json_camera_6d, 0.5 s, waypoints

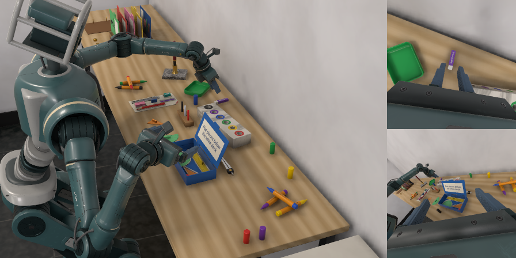R -47 29 1356, 46 -21 86, 82 48 -32, 110. L 90 -169 2015, 41 63 66, 46 48 -74, 29. Base. Camera 1020, 0 -84 -54
{"right": {"position": [-0.047, 0.029, 1.356], "rotation": [0.343, -0.854, -0.391, 0.817, 0.476, -0.324], "gripper": 0.110}, "left": {"position": [0.090, -0.169, 2.015], "rotation": [0.788, -0.609, 0.094, 0.461, 0.483, -0.745], "gripper": 0.029}, "base": [0.000, 0.000, 0.000]}

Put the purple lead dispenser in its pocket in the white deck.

{"right": {"position": [-0.047, 0.029, 1.356], "rotation": [0.343, -0.854, -0.391, 0.817, 0.476, -0.324], "gripper": 0.110}, "left": {"position": [0.117, -0.128, 2.056], "rotation": [0.785, -0.613, 0.090, 0.461, 0.481, -0.745], "gripper": 0.029}, "base": [0.000, 0.000, 0.000]}
